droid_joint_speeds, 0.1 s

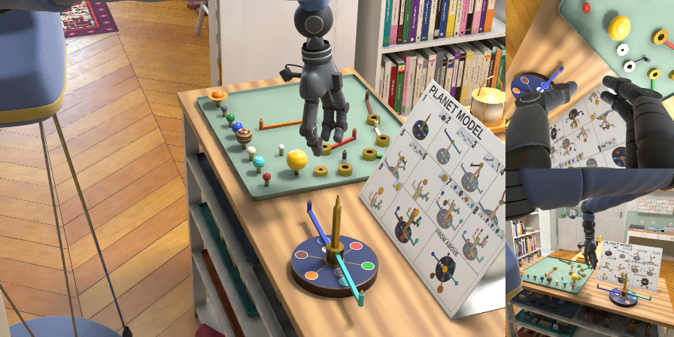R joints 103 35 -117 116 -73 -6 120, 694 -190 156, 10 -9 -99, 66 75 0, 42, tips 0 -33 177, 15 31 178, -15 31 178. Torso joints 774. Base. Camera 273 -1669 1047, 15 83 -53, 98 -18 -1

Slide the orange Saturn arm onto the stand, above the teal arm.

[-0.10, -0.38, 0.05, -0.27, 0.12, 0.15, -0.16, 0.73, 0.000, 0.000, 0.000, 0.000, 0.000, 0.000, 0.000, 0.000, 0.000, -0.009, 0.000, 0.000, 0.00]
